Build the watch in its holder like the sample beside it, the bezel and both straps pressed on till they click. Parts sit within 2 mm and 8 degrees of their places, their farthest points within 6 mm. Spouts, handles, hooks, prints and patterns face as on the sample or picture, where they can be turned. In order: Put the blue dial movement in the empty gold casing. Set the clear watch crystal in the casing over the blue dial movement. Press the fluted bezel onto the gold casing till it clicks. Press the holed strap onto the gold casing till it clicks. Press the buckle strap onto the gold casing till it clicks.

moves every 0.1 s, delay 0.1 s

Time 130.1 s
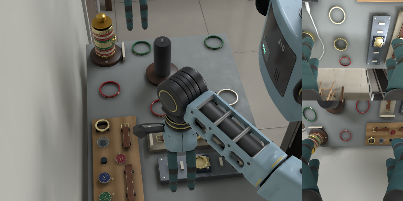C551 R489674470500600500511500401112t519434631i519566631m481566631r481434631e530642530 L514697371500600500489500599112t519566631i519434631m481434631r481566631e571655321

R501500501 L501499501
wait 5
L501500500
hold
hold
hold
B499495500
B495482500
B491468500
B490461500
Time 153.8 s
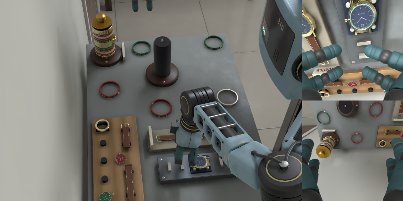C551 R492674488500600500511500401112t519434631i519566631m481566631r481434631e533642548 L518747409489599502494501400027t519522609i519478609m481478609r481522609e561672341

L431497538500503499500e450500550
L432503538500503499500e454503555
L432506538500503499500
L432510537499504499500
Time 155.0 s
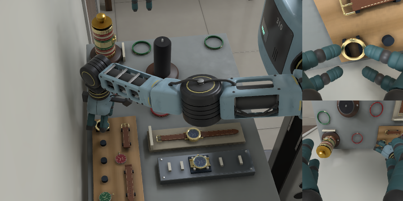C551 R492674488500600500511500401112t519434631i519566631m481566631r481434631e533642548 L462755438496600501485500401027t519522609i519478609m481478609r481522609e529683399

hold
hold
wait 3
L502499498
hold
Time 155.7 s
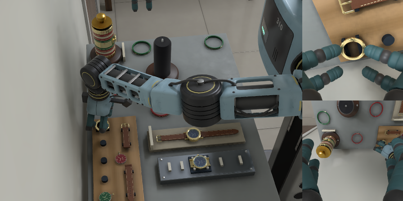C551 R492674488500600500511500401112t519434631i519566631m481566631r481434631e533642548 L462755438495600501485500401027t519522609i519478609m481478609r481522609e529683399

hold
hold
L502501500
L502503500
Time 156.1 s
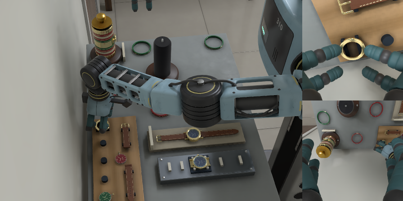C551 R492674488500600500511500401112t519434631i519566631m481566631r481434631e533642548 L462755438495600501485500401027t519522609i519478609m481478609r481522609e529683398

L502506500
L502509499
L502511499
L501511499
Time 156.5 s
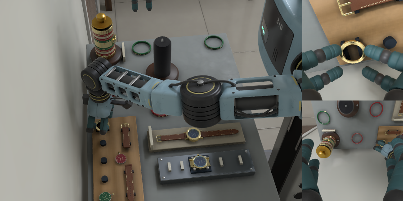C551 R492674488500600500511500401112t519434631i519566631m481566631r481434631e533642548 L462758438495600501485500401027t519522609i519478609m481478609r481522609e529684399

L501509499
L501506499
hold
hold
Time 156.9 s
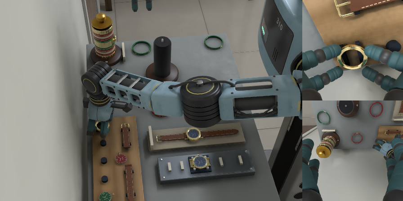C551 R492674488500600500511500401112t519434631i519566631m481566631r481434631e533642548 L461761438495600501485500401027t519522609i519478609m481478609r481522609e529686401

hold
Lt500495501i500505500m500505501r500495501
hold
Lt500495500i500505500m500505500r500495500
Lt500499500i500501500m500501500
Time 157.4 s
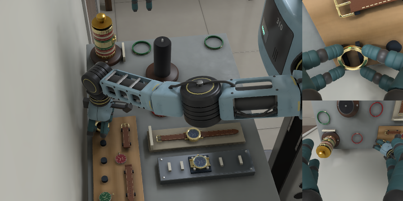C551 R492674488500600500511500401112t519434631i519566631m481566631r481434631e533642548 L461761438495600501485500401020t519518610i519482609m481481610r481519610e529686401

Lt500498498i500502498m500504497r500497497
Lt500497497i500505497m500506496r500494496
Lt500496497i500507496m500508495r500493495
Li500505497m500507496
Lt500497498m500506496r500495497
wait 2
L502496499
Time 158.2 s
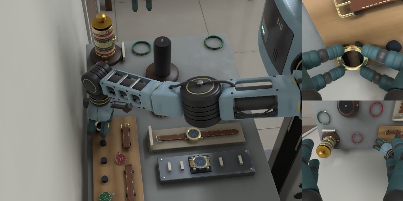C551 R492674488500600500511500401112t519434631i519566631m481566631r481434631e533642548 L461761438495600501485500401020t519518609i519482609m481481610r481518609e529686401

L504491499500501500500
L510481495500502500500
L520472490500505500500
L537469482500516499500
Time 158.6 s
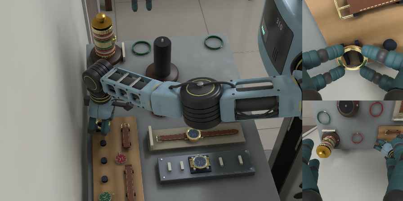C551 R492674488500600500511500401112t519434631i519566631m481566631r481434631e533642548 L463757437495600501484500401020t519518609i519482609m481481609r481518609e529684398

L551472474500527499500m500507495r500494496
L561479469499537499500t500496498i500506497m500508495r500493496
L564485467499541498500
L566490468499543498500
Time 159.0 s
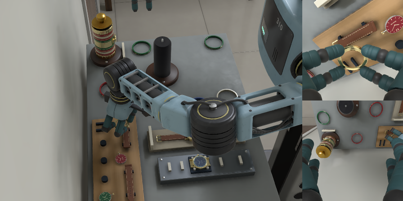C551 R492674488501600500511500401112t519434631i519566631m481566631r481434631e533642549 L480748429495600502452499412020t519518609i519482609m481481609r481518609e532675376

L565494468500543498500
L566497468500543498500e534493453
L566500467500543498500
L566502468500544498500
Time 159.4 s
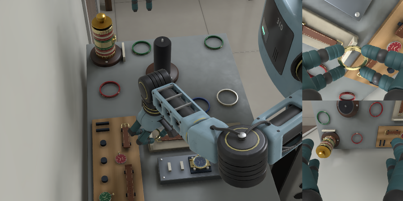C551 R492674488501600500511500401112t519434631i519566631m481566631r481434631e533642548 L503746418497600503415499447020t519518609i519482609m481481609r481518609e544672356

L565505468500543498500
L559507472500539499500
L551508476500534499500
L537508483500525499500
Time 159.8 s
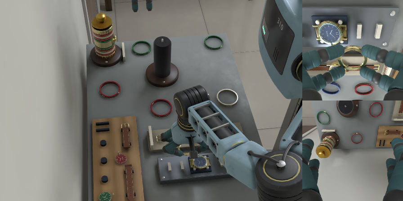C551 R492674488501600500511500401112t519434631i519566631m481566631r481434631e533642548 L525748407499600505400499494020t519518609i519482609m481481609r481518609e560672342

L524508489500517499500
L512506495500509499500
L506503498t500497499i500504498m500506496r500495497
hold
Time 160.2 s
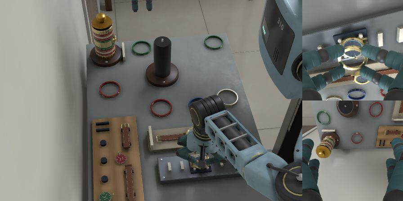C551 R492674488500600500511500401112t519434631i519566631m481566631r481434631e533642548 L533751404501600505401500515020t519518609i519482609m481481609r481518609e568674337

hold
hold
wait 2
L500500501
hold
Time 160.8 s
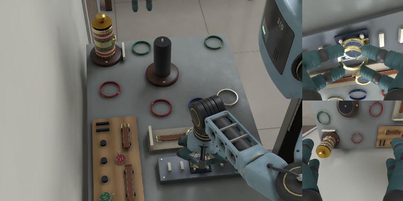C551 R492674488500600500511500401112t519434631i519566631m481566631r481434631e533642548 L533751403501600505401500515020t519518609i519482609m481481609r481519609e569674337

L500500501
hold
hold
L501500500
L500502500499501501500
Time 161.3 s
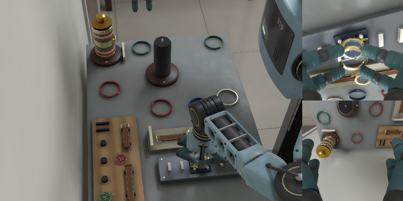C551 R492674488500600500511500401112t519434631i519566631m481566631r481434631e533642548 L533751404501600505401500515020t519518609i519482609m481481609r481519609e568674337

L500504500
L500506500498500501500
L501508500
L501509500
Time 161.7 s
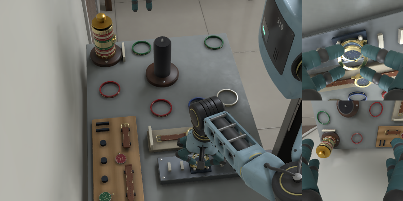C551 R492674488500600500511500401112t519434631i519566631m481566631r481434631e533642548 L532753403500600504401500515020t519518609i519482609m481481609r481519609e568675337

L502508501
L502507501
L501505501
L500504500
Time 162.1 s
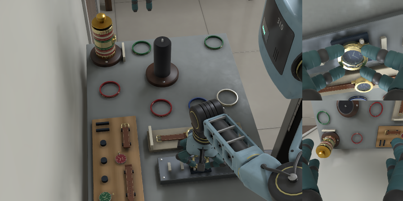C551 R492674488500600500511500401112t519434631i519566631m481566631r481434631e533642548 L532756404500600503401500515020t519518609i519482609m481481609r481519609e567676338

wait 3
L501502500t500495497i500506497m500509494r500492495
L501504500i500507497r500491495
L501506500t500494496i500508496m500510494r500491494
L501507500i500509495m500511493r500490494
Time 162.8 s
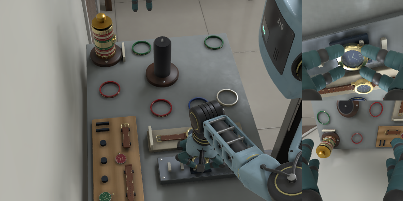C551 R492674488500600500511500401112t519434631i519566631m481566631r481434631e533642548 L532756403500600503401499515020t519518609i519482609m481481609r481518609e566676338

L501509500t500493495m500512492r500489493e496499501
L501510500i500510494m500511494
L501511500
L501511500r500489494
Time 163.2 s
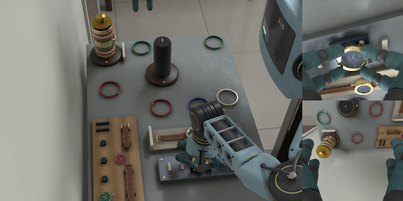C551 R492674488500600500511500401112t519434631i519566631m481566631r481434631e533642548 L532757404500600503401499515020t519518608i519482608m481481608r481519608e566675338

hold
hold
L501504500t500495497i500508496m500509496r500492496
L501498500t500498499i500503499m500503499r500497499
L501496500t500501500i500499500m500499500r500501500
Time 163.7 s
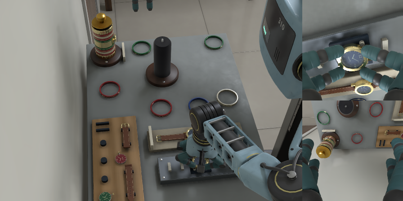C551 R492674488500600500511500401112t519434631i519566631m481566631r481434631e532642548 L532757404500600503401499515020t519518608i519482607m481481608r481518607e566675338

Lt500503500i500497500m500497500r500503500
Lt500504500i500496500m500496500r500504500
Lm500498500r500503500
Lt500502501i500498501m500498501r500502501
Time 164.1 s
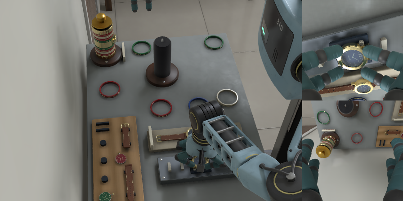C551 R492674488500600500511500401112t519434631i519566631m481566631r481434631e533642548 L532756403500600503401500515024t519520608i519480608m481479608r481521608e566675338

Lt500502501i500498501
Lr500501501
Lr500501501
R502495500e499495499 L501495500e499495500
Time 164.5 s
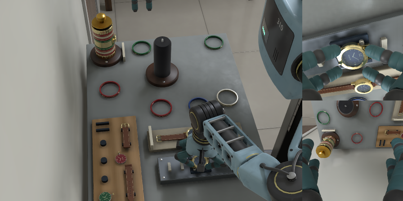C551 R492674488500600500511500401112t519434631i519566631m481566631r481434631e533642548 L532756403500600503401499515030t519523609i519477609m481477609r481522609e566675338

R502486501e499487499 L501486500e499487500
R501477501e499479499 L501477500e500479500
R501472501e500474498 L501472501e500474500
R501471500e500473498 L501471501e500474500
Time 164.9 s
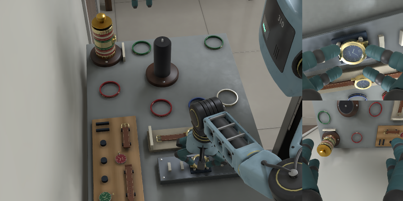C551 R492670488500600500511500401112t519434631i519566631m481566631r481434631e533638548 L532752403500600503401499515030t519523609i519477609m481477609r481523609e566671338

R501475500e499475499 L501475501e499475501
R501482500e498480500 L501482500e498479501
hold
hold
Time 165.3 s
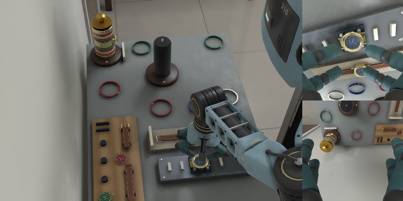C551 R492661488500600500511500401112t519434631i519566631m481566631r481434631e533629548 L532743404500600503401499515030t519523609i519477609m481477609r481523609e566663338

hold
hold
hold
L494501499500503500500t500495500i500504500m500504500r500495500
L487502498500508500500m500505500
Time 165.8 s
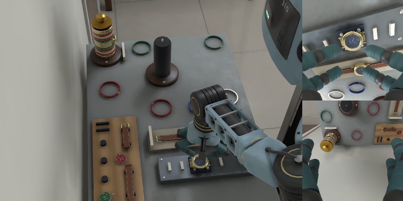C551 R492660488500600500511500401112t519434631i519566631m481566631r481434631e533628548 L532743403500600503401500515030t519523609i519477609m481477609r481523609e566661338

L480503498500518501500t500495500i500505500r500495500
R501500501 L477503498500527501500t500499500i500502500m500502500r500498499
L475504497499537502500t500497498i500505497m500505497r500495497
L475504496499543502500t500499499i500502499m500502499r500498499
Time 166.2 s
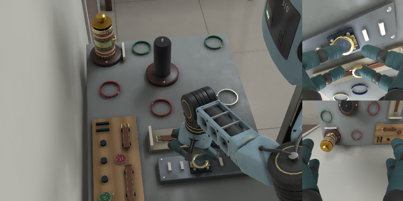C551 R492660488500600500511500401112t519434631i519566631m481566631r481434631e533628548 L526744403500600503406499533021t519518609i519481609m481482609r481518609e563661340

L475504496499546502500t500496498i500505497m500505497r500494497e486498508
L475504497500547502500t500501502i500499502m500499502r500502502e486496511
L475504497500547502500m500498502
L474504496500547502500
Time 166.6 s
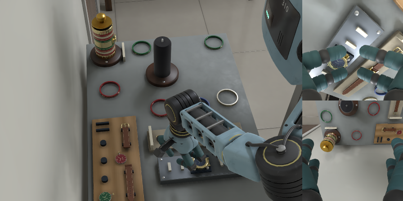C551 R492660488500600500511500401112t519434631i519566631m481566631r481434631e533628548 L517745401501600502436498577015t519516608i519485607m481485607r481514607e558661343

L474504496499548502500t500501500
L475505497499548502500
L475505497499548502500
L475505497499547501500
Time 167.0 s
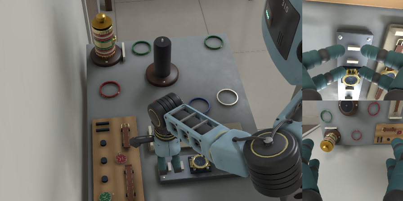C551 R492660488500600500511500401112t519434631i519566631m481566631r481434631e533628548 L507747400500600502489498599019t519518609i519483609m481483609r481518609e554661346

L475505496500547501500
L475505496500547501500e486501513
L475506496500548501500
L475506496499548502500
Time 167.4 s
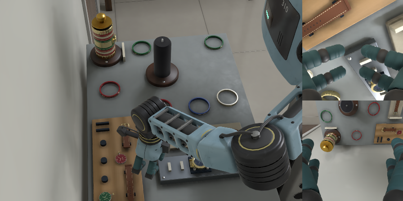C551 R492660488500600500511500401112t519434631i519566631m481566631r481434631e533628548 L498749398501600501545498589019t519518609i519483609m481483609r481518609e549662350

L475507496499548502500
L477508497499546501500
L479508498499542501500
L483508498500537501500
